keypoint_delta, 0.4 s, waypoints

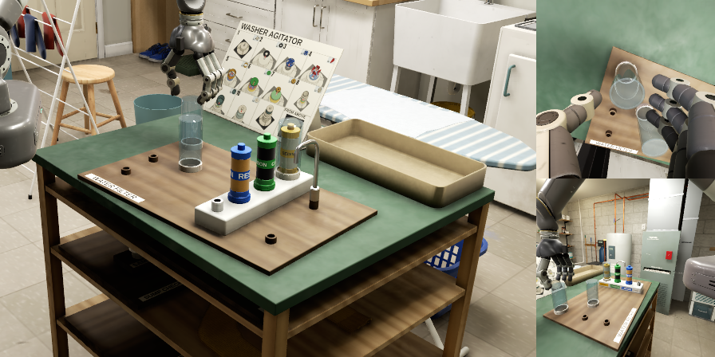R -171 584 1821, 1 100 0, 91 -1 -40, 70, tips 0 -48 176, 30 46 178, 0 46 178, -30 45 178. Base. Camera 754, 2 41 91, 100 -5 0

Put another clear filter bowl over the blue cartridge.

R500518499496500503504500499t500500500i500500500m500501500r500501500 B500500500
